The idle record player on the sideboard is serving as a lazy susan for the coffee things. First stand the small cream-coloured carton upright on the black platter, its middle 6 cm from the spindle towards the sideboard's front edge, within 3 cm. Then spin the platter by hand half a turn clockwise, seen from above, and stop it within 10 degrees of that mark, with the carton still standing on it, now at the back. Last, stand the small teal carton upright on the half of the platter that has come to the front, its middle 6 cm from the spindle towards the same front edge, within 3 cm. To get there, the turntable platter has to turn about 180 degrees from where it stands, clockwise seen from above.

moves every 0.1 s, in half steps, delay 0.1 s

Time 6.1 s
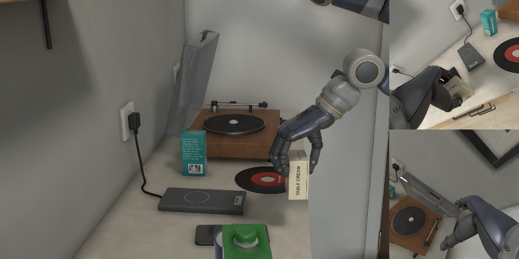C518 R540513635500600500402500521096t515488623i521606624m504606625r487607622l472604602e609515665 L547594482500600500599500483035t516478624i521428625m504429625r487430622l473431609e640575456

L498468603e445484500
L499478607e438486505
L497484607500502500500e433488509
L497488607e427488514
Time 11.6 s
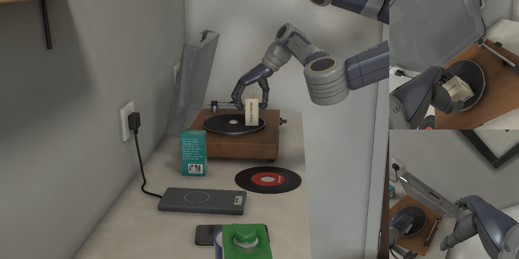C518 R540513635500600500402500521096t515488623i521606624m504606625r487607622l472604602e609515666 L541598608500600502598500479052t515487624i521420625m504420625r487420622l472417609e575562524

L502456500l501496500e493474505
L502442500l500498499e491466507
L502442498e491464507
L502454498e495476505
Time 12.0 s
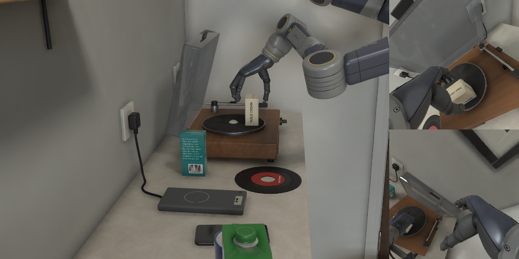C518 R540513635500600500402500521096t515488623i521606624m504606625r487607622l472604602e609515666 L541588608500600502598500479069t515495624i521411625m504411625r487410622l473410609e573556525

L502472500l500500501
L502488500
Ll501500500
Ll500499500
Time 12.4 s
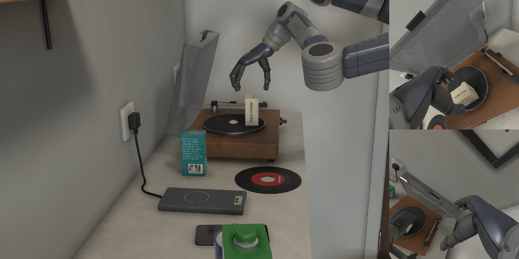C518 R540513635500600500402500521096t515488623i521606624m504606625r487607622l472604602e609515666 L541583608500600502598500479069t515495624i521411625m504411625r487410622l473410609e572554525

hold
Lt505498501i500496500m500499501
Lt530483500i501485497m500491501r500496500l500499500
L502498498t552457488i503466488m500473500r499480498l497493497
